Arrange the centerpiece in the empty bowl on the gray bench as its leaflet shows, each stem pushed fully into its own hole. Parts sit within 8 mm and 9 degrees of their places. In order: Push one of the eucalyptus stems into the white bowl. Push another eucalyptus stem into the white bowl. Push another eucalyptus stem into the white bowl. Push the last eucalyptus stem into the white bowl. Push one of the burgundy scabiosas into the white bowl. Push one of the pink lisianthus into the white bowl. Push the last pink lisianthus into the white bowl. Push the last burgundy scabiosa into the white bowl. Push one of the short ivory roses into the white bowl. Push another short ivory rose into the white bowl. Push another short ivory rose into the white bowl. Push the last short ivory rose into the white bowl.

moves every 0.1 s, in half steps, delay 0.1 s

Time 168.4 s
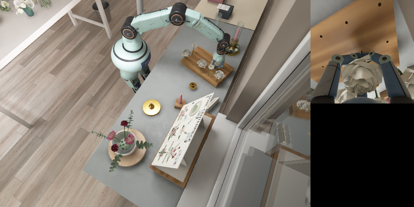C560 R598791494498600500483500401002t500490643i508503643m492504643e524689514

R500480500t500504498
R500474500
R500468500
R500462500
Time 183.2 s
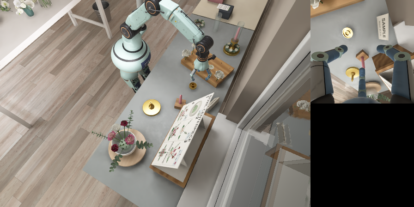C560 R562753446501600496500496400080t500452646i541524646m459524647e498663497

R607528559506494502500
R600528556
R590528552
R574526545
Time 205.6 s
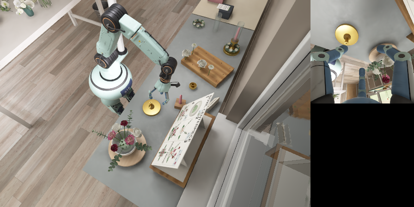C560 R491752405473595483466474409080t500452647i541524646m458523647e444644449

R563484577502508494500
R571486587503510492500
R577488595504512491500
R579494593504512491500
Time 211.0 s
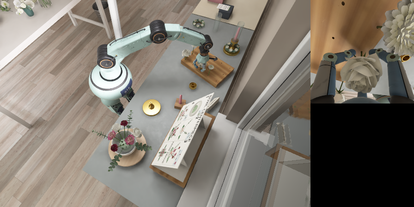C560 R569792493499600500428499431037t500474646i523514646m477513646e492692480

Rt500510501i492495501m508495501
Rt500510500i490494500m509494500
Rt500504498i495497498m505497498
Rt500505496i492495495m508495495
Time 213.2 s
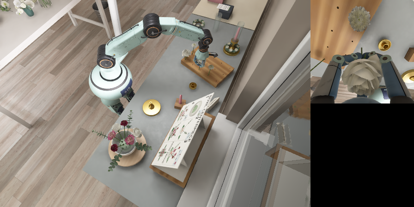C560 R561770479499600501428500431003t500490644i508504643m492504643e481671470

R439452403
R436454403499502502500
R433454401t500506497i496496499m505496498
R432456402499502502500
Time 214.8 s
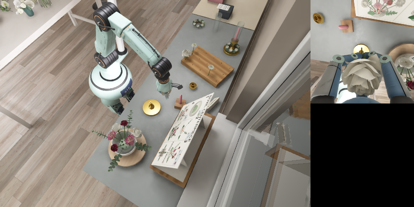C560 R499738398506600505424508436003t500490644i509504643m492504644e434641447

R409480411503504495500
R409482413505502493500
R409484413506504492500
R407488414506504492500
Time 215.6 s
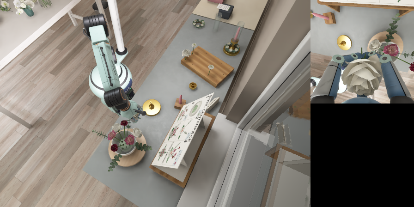C560 R459731361521597514423525441002t500490644i509504643m492503643e423643432

R401506422509504487500
R400512424510504485500
R399520425512504484500
R400528431513502482500
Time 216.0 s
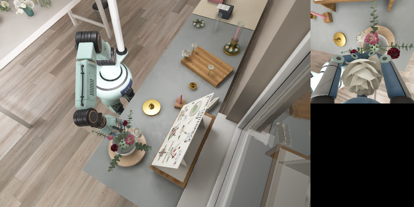C560 R437731343532592521425538446002t500490644i509504643m492503643e415652414

R403540436513502482500
R413550443513504482500
R430566457513504482500m504497498
R448580470513502482500
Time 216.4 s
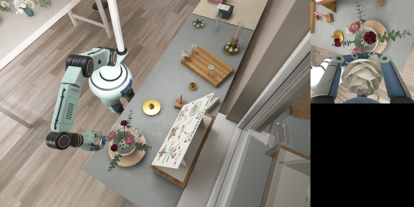C560 R416739329545584529430554453002t500490644i509504643m492503643e401670395

R472590485512502484500
R494590498510502485500
R512574511508502489500
R521560515506502492500
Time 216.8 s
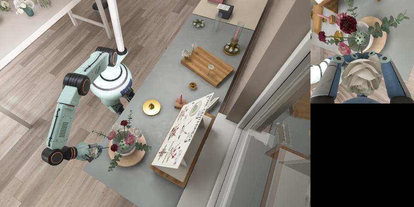C560 R409758325556575536437567459002t500491644i509504643m492503643e393688385

R520546514503502495500
R516530509502500497500
R513518506
R508512506501500498500
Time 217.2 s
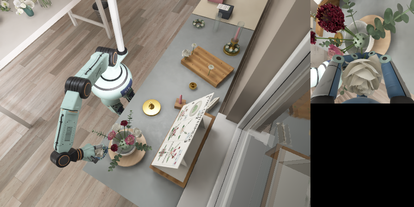C560 R413768328560571538440571462002t500491644i509504643m492503643e393692383

R505508503
R503508502
hold
hold
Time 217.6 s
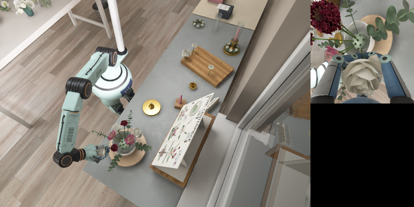C560 R415770329561570538441572463002t500491644i509504643m492503643e394692383

hold
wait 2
R505504511496504499500
R510510520493508500500
R514510522492506501500t500507496m504498499
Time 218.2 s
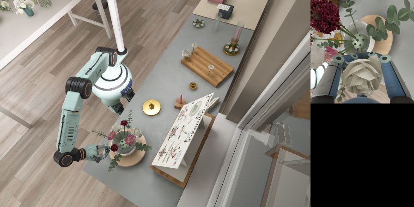C560 R415771330561570537441571463002t500491644i509504643m492503643e394690384

R512510518493504503500
R509510511
R510510507
R511510505
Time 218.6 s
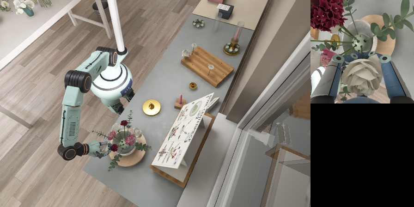C560 R418773334562572531439569462003t500491644i509504643m492504644e396683387

R509510504
R508510506
R510512507
R511512505
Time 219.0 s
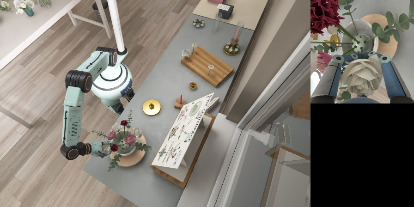C560 R420776335562572531438569462003t500491644i509504643m492504644e397683387

R511512505
R511510505
R509508504
R508508503
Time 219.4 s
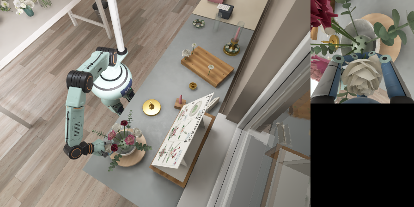C560 R422778336562572531439569462003t500491643i509504643m492504644e398683387

R505506503m505496497
R503504502
hold
hold
R503502502
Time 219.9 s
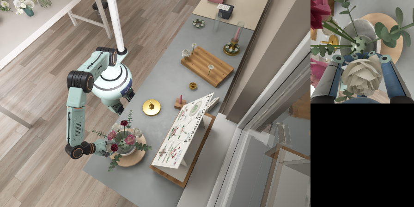C560 R423779337562572531438569462002t500491643i509504643m492503643e399683387

R505504503
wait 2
R503502500t500505498i497498499m503498499
Rt500502499i499499499m501499499
R502502501t500499500i501501500m499501500
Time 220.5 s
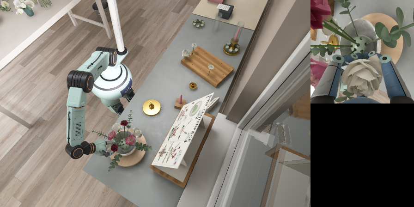C560 R423779337562572531438569462002t500491643i509504643m492503643e399683387

hold
R503498502501500496500t500498500i502501500m498501500
R507494505502500494500t500499500i501500500m499500500
R505492503505500493500t500492501i507504501m493504501
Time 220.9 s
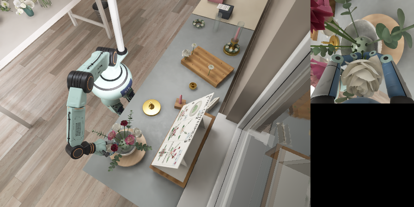C560 R424779338563571532440571462007t500488644i511505643m490505643e399684387

R506492502505500493500t500490502i509505502m491506502
R506492502503500492500t500487502i513508502m486509502
R505494503503500492500i509506502m491506502
R505494503505500493500t500492501i507505501m493505501
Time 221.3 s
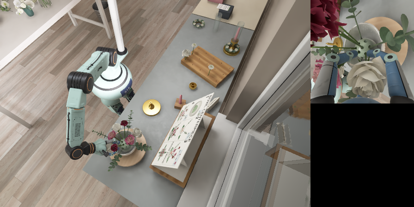C560 R426777338567566534444575464034t500476646i522512646m478512646e398685386

R505494503505500493500t500493501i505503501m495503501
R505494503t500494501i504503501
R503494502t500494500i505503500m495503500
R503494502
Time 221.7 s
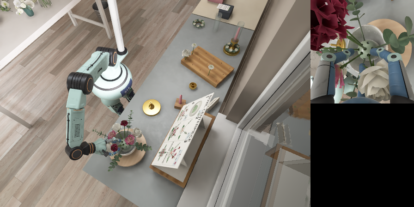C560 R426776339569564535446577466046t500469647i527516647m473515647e398685386

R503494502t500495500i504502500m495503500
R498494499t500496500i504502500
R495492497t500494500i505503500m495503500
R489492495
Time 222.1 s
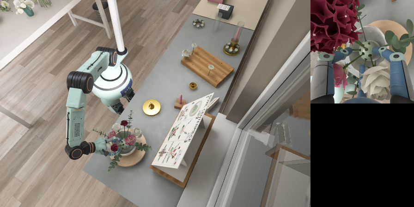C560 R427774339569564535446577466057t500463647i532518646m469518646e398684386

R487492494t500495500i505503500m495503500
R487494494
R487494494t500495500i505503500m495503500
R487494494t500496500
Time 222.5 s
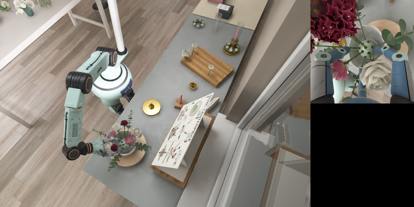C560 R424772337569564535446577466070t500457647i537521646m463521646e396685386

R487494494t500495500i505503500m495503500
R489494492t500496500
R486492492t500495500i504503500m495503500
R484492491i503502500
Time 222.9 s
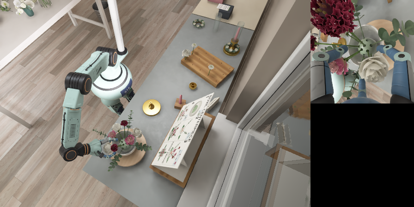C560 R421771336569564535446577466079t500452647i541524646m459524646e395686386

R484492491
R481490492
R480486490
R481484489
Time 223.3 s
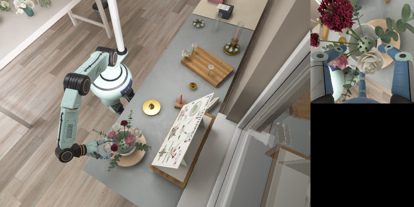C560 R417769334569564535446577466085t500449647i544525646m456525646e393687386

R483484490
R487490494
hold
hold
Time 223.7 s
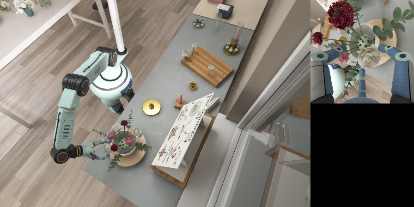C560 R414766332569564535446577466085t500449647i544525646m456525646e391688385

hold
R493492495
R486482492t500501500i499499500m501500500
R480476490497500500500t500504500i495497500m505497500
R477472488493496503500t500502500i498499500m503499500
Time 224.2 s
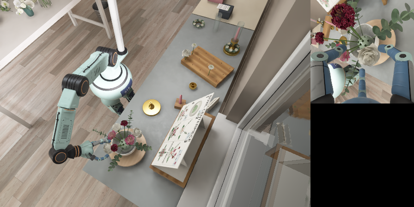C560 R412764331569564535446577466085t500450647i543525646m456525646e390688386

R473460486488492503500t500505500i494497500m506497500
R473448486484490506500t500501500i501500500m499500500
R481432492479486509500t500499500m499500500
R497422500475480511500t500498500i502501500
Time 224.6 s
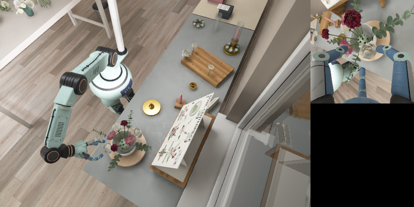C560 R407756328565568532446572457076t500454647i539523646m460523646e389686387

R523426519471476514500
R548440536471474514500
R564454551472474515500
R574466558474474516500
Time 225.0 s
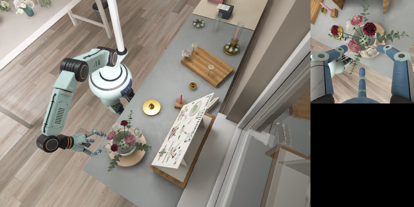C560 R412740333552582526451553431079t500452647i541524646m459524646e400663401

R581474565474472516500
R585480570475470514500
R584486575477468515500
R583490576480468515500
